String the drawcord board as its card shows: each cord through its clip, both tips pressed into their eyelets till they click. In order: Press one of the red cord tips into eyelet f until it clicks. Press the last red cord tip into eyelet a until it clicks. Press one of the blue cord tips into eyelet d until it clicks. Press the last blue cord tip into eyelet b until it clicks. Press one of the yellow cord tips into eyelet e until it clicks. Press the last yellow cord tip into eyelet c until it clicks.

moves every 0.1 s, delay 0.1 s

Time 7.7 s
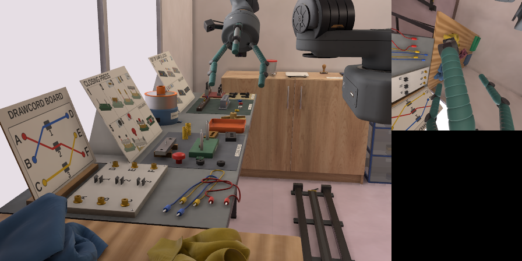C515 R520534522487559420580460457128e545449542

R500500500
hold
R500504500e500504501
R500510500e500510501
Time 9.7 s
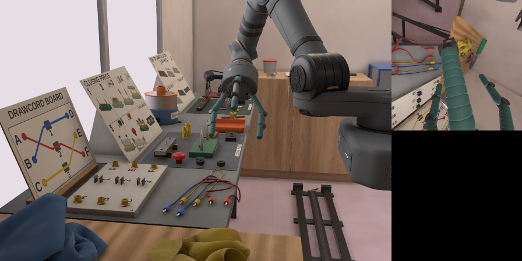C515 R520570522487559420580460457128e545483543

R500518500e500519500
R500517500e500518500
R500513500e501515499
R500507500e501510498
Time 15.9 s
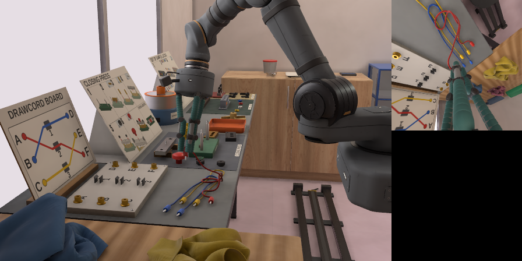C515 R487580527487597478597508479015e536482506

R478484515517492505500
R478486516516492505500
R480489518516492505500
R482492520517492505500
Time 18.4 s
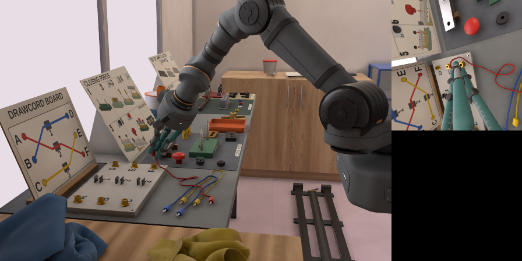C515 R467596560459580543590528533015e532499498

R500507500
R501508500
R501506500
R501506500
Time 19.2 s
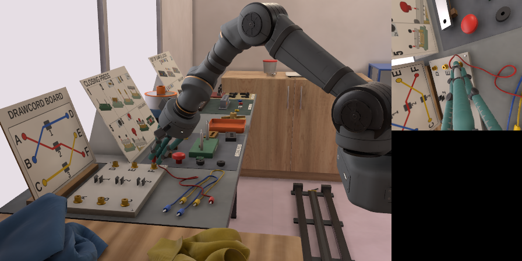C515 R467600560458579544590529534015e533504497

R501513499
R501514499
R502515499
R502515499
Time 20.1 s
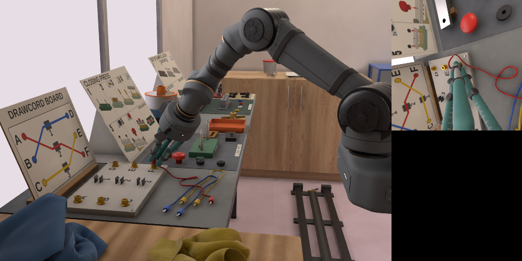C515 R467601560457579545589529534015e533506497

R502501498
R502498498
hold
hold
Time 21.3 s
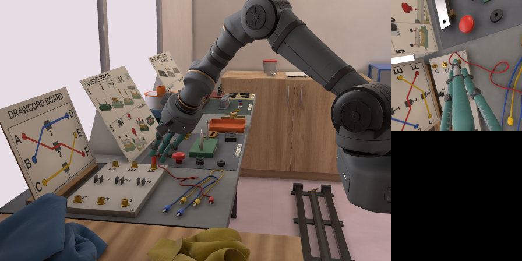C515 R469595557459580544590527533025e534498495

hold
R500500500
hold
R501495499498501500500
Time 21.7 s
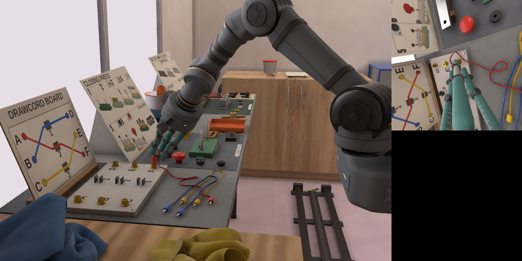C515 R469595557460580544590527533025e534498495

R503488497494503499500
R507480496490505497500
R511475494486507495500
R513475491484508495500
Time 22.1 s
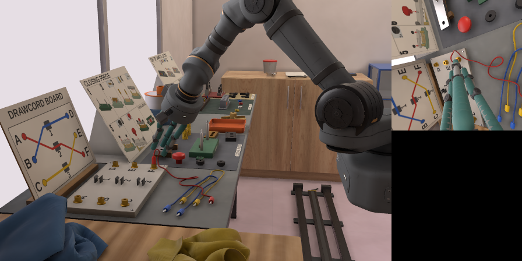C515 R471588556465586538593527525025e534486499

R514478488483507495500
R515484486483507495500
R516491485483507496500
R517496484483507496500
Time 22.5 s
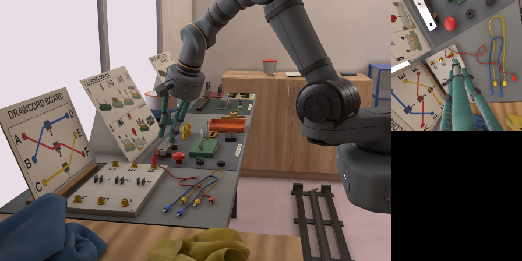C515 R478580551475595520597524508025e537481503

R519498484483508495500
R519500484483508495500
R519500483483507495500
R519500483483507495500
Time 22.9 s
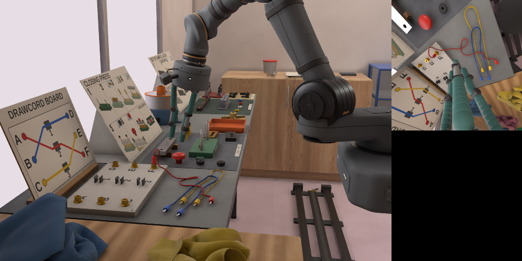C515 R486579544482598499598518492025e538481509

R520500484483508495500
R519500484483508495500
R519499484483508495500
R519501484484507495500
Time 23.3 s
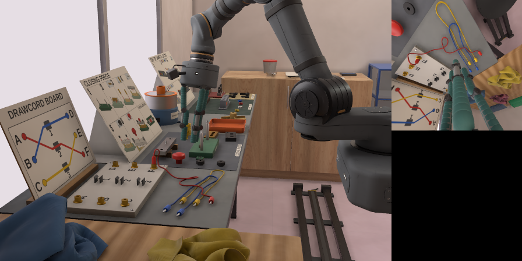C515 R494578537488596476597507477025e539481516

R518503485484507495500e499508517
R516508486483508495500
R513513487483508495500
R511517490484507495500
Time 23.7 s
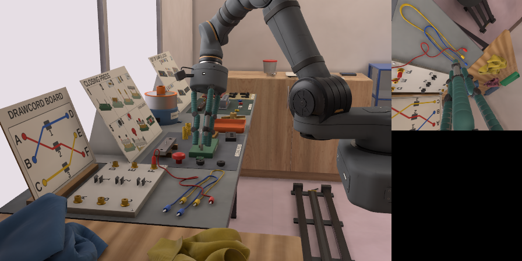C515 R501580531491589455594493466025e538485524

R510521491484507495500
R509523491484507495500
R509524492484508495500
R509524492485508495500
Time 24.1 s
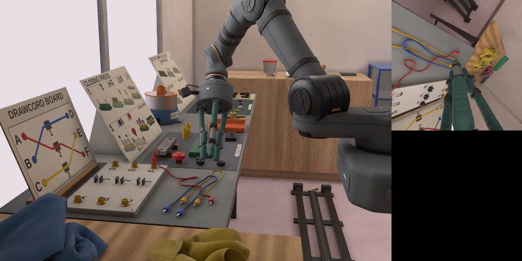C515 R506589527491576436589476460025e535495539

R509523492485507496500
R508520493487506496500
R505515495490505497500
R503509496494504498500
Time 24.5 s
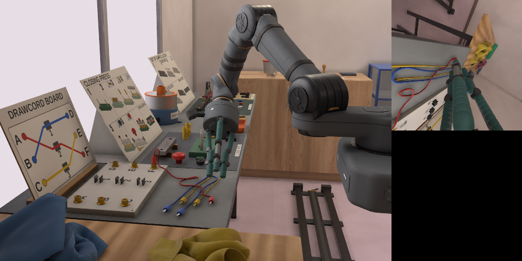C515 R509599524489561422582462458025e534507551

hold
hold
hold
hold
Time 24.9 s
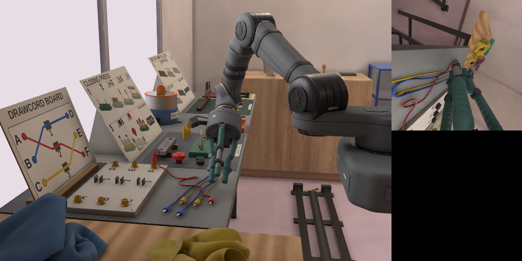C515 R510600523487559420581459457025e535508552

hold
hold
R500501501
hold
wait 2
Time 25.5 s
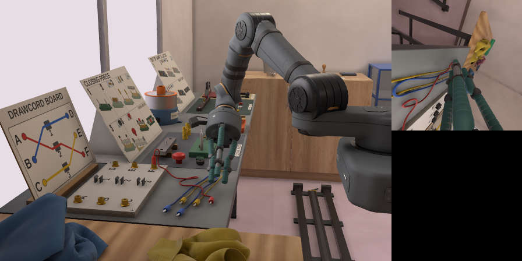C515 R510600523487559420581459457025e535508552

R497502492
R493505483500501500500
R491507478
R492507480500501500500
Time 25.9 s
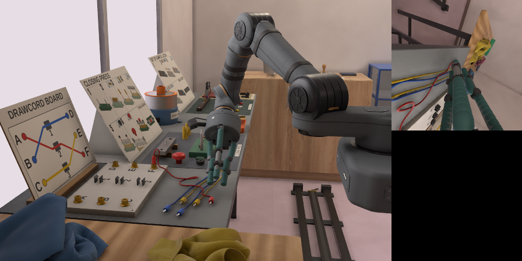C515 R508602519487559420580459457025e533509549

R494508485
R496509489
R498509491
R499509493
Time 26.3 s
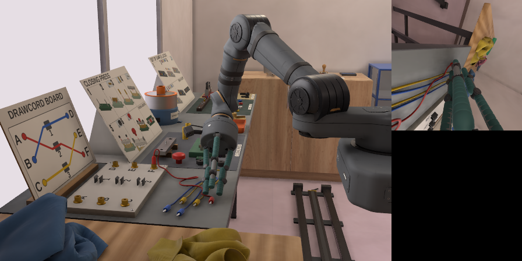C515 R506605512486559420580459456025e530510547

R499507496
R499504499
hold
R500503500501500501490
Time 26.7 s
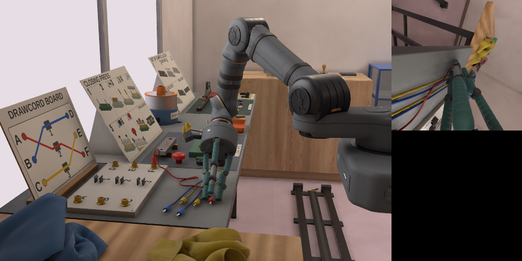C515 R505607511486558420580459456025e530512547

R500503500501500501490
R499503500500500500490
R498502500500500500481
hold
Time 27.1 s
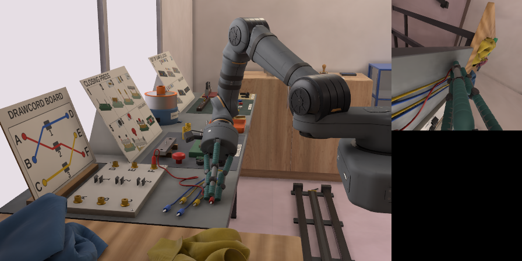C515 R506608511486558420580459456016e530512547

hold
hold
hold
hold
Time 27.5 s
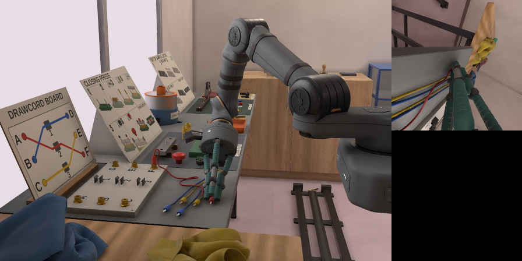C515 R506608511486559420580459456015e530512547

hold
R498496499501500500500
R498491499503499501500
R498486498505498501500
R498483499506497502500
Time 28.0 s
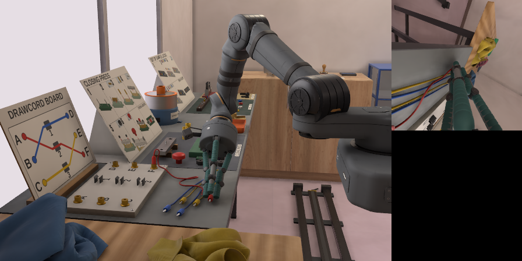C515 R505604510486562423581462455015e530507543

R497480498507496502500
R496477498509495503500
R495473496511494504500
R494470496513493504500
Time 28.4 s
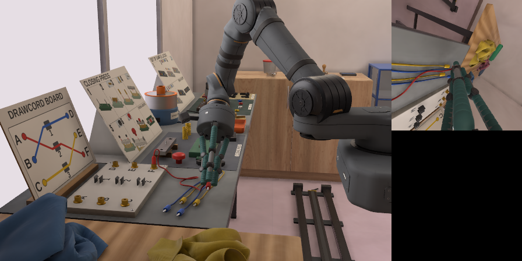C515 R503594509488572431586473457015e533494531

R493470496514493504500
R491471495515493504500
R491471495515492504500
R492471496515492505500
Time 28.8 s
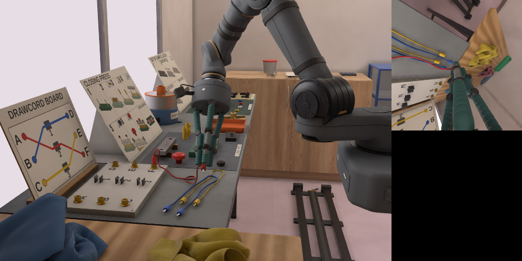C515 R500581507490585448592488462015e539482511

R492471496515492505500
R492472496515493504500
R491472496515493504500
R491471496515492505500
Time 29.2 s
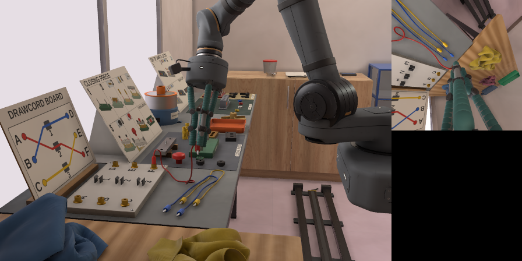C515 R496569506488594468596503471015e547475494

R491470496516492505500
R491471495516493504500
R491471495515493504500
R491470496515492505500
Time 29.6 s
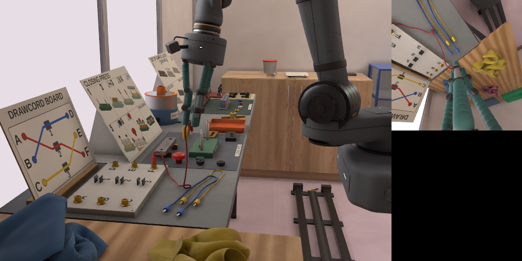C515 R493556504483598489598515485015e555472482

R492470497515492505500
R491470496516493505500
R491471496516493505500
R491471495516492504500
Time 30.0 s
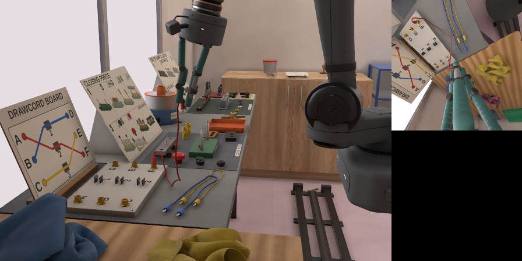C515 R489543502475596510597525501015e562472473

R491470496516492504500
R490470496515493505500
R487471496514493505500
R483473496514494504500
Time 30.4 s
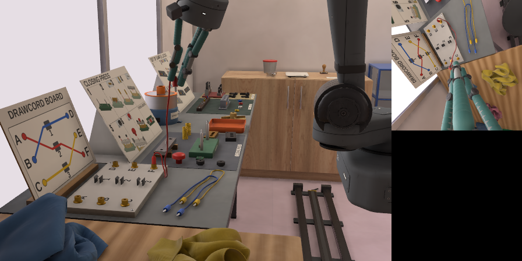C515 R484530500467590528594529518015e567471468

R478477497512495504500
R472480498510495503500
R467484502508496503500
R462487504506497503500
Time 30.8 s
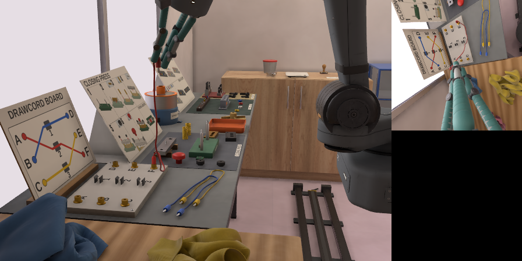C515 R473521500461583539591530529015e560472467

R458491508504498502500
R455494513503498502500
R454498518
R457500522502499502500
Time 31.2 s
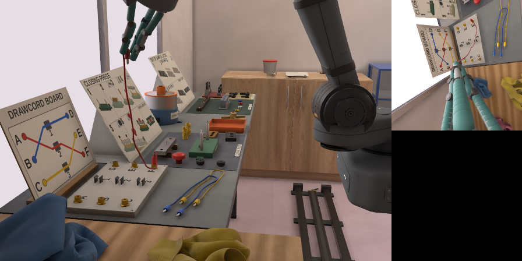C515 R454518504459581542590530532015e541477470

R463501523
R468501523501500503500
R475501521501500503500
R482501519502499502500
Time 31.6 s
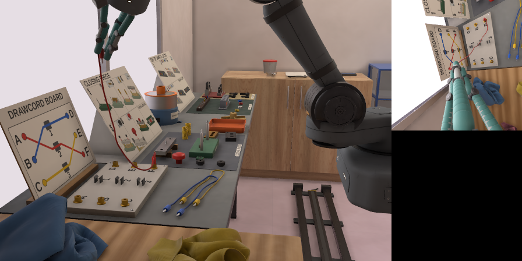C515 R440519514457579544589531532015e527483477

R488501515
R492500511501500502500
R496500506
hold
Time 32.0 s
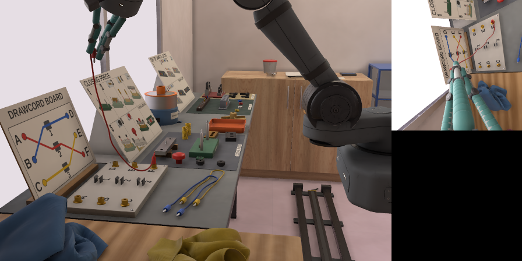C515 R436520518455577545589532533015e524485480

hold
hold
hold
hold
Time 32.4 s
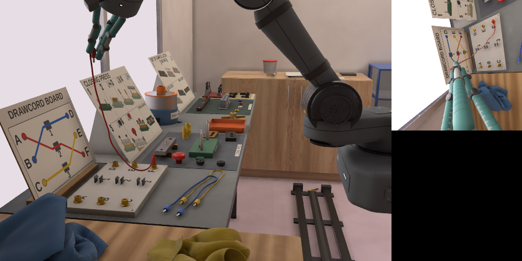C515 R436520518455577545589532533015e524485480

hold
hold
hold
hold
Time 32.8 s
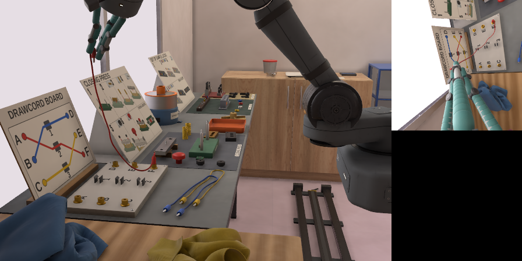C515 R436520518455577545589532533015e524485480

hold
hold
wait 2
R499503500500500499500
R498506499
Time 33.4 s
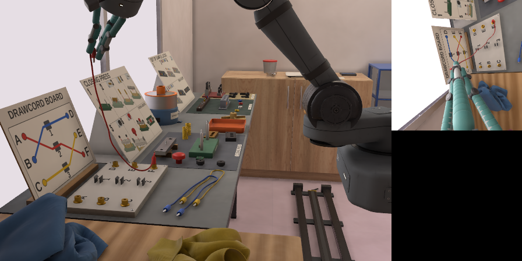C515 R436520518455578545589532533015e524485480

R497510498499500499500
R496513497498500498500
R495518496
R493522494499500498500
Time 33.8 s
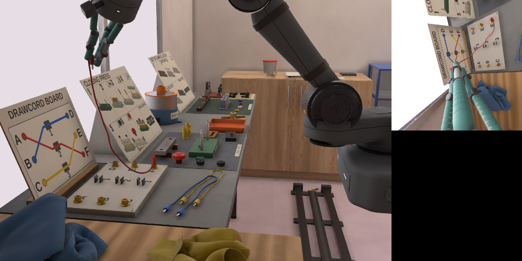C515 R435526517457579543590530533015e522486480

R493524490499500499500
R493526489499500499500e496508491
R493527489
R494529488
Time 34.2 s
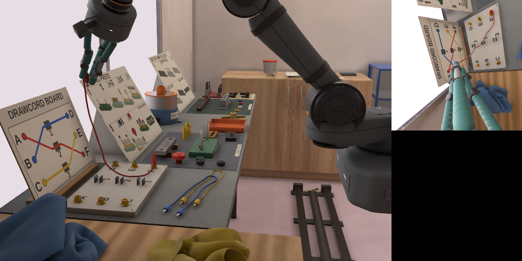C515 R432537513459581542590529532015e520490476

R496532488499500500500
R496534489
R495536493
R493538498
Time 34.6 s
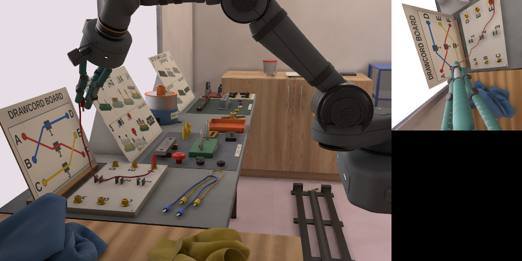C515 R430552508459581542590529532015e519492472

R488539505
R485538511500499500500
R485537512
R487534507
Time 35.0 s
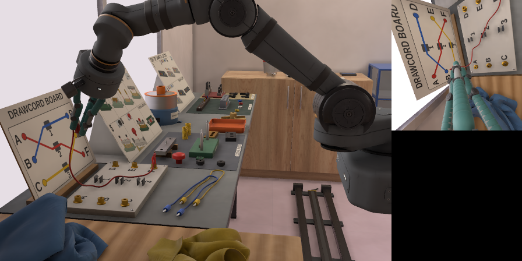C515 R424569512460581542590529532015e512500474

R492529497
R497525487
R503523478
R508524474
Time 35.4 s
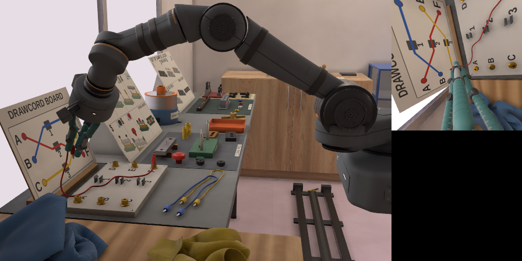C515 R422580507459581542590529532015e510505471

R510524476
R509524480
R505522488
R502520494
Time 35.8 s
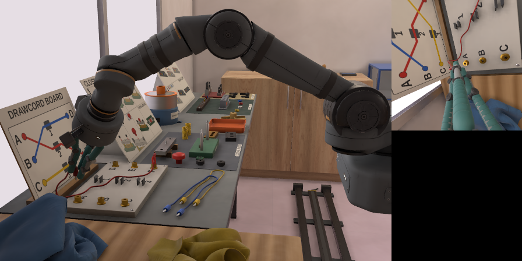C515 R426591499459581542590529532015e511509465

R501515498
R501511500
R500505500
hold
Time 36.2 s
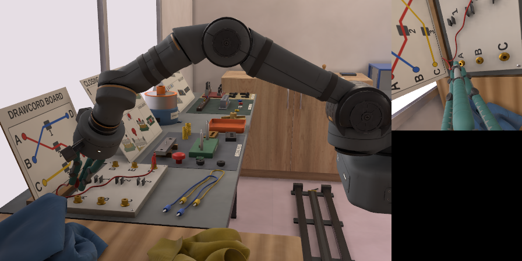C515 R426596499459581542590529532015e510511465

hold
hold
hold
R500496500
R500491500
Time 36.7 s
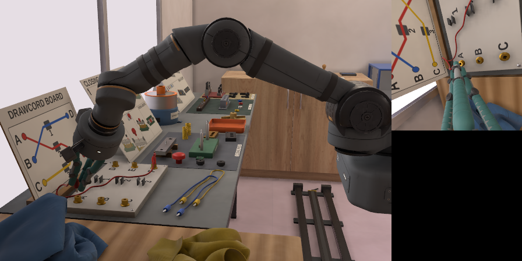C515 R426595498459581542590529532015e511511464

R501486500
R502481501
R503474501
R505468501
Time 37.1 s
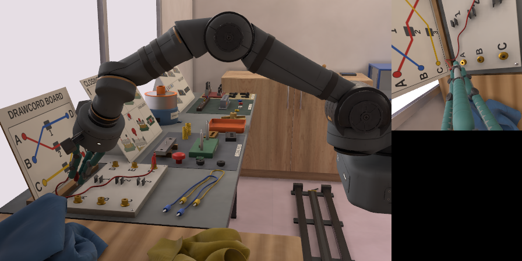C515 R427588499459581542590529532015e513506465

R508464501
R510464501
R513465500
R515467499
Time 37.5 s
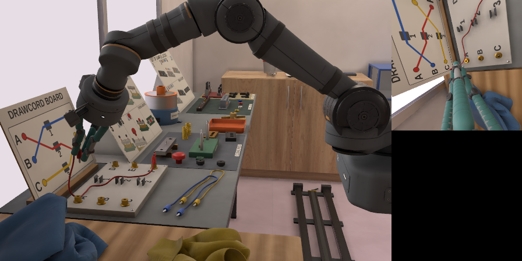C515 R430573499458581542590529532015e519497465

R518471497
R520475496
R521479495
R521483494
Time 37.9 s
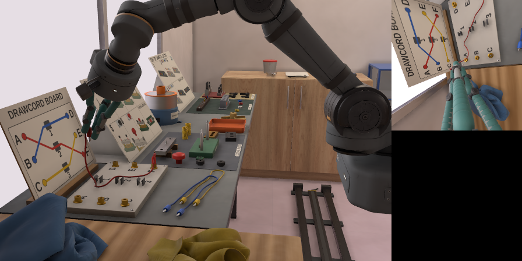C515 R438561497458581542590530533015e528489463

R519487494
R516490494
R512492496
R508495498
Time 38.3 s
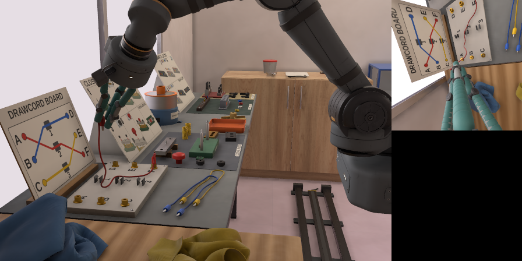C515 R446555495458581542590529532015e535484461

R504498499
hold
hold
hold
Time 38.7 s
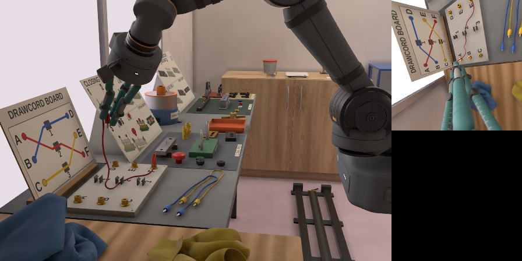C515 R448554495459581542590529532015e536484461

hold
hold
hold
hold
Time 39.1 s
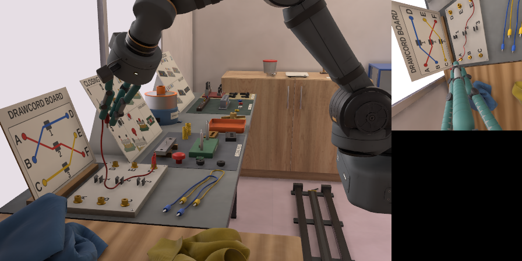C515 R447554495459581542590529532015e536484461

hold
hold
hold
hold
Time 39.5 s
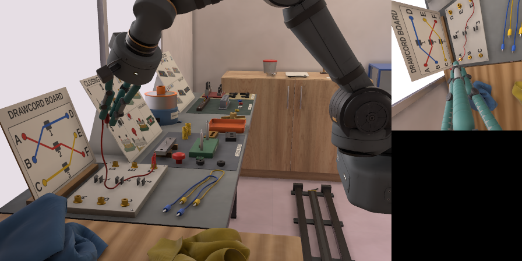C515 R447554495459581542590529532015e536484461

hold
hold
hold
hold
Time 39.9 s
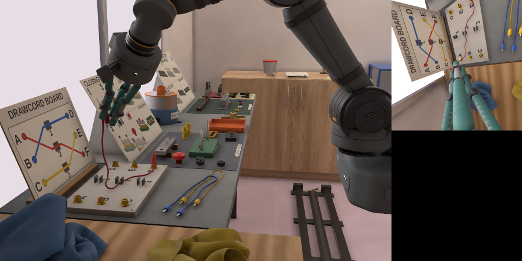C515 R447554495459581542590529532015e536484461

hold
hold
R495503504
R489506508
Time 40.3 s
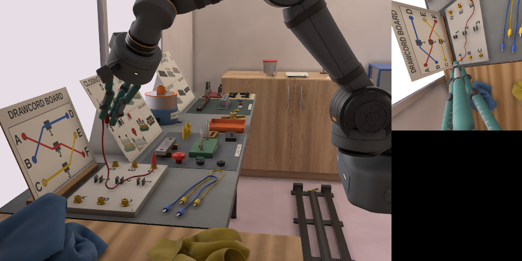C515 R447554495459581542590529532015e535484462

R481511513
R475514516500500501500
R469519521
R466523524
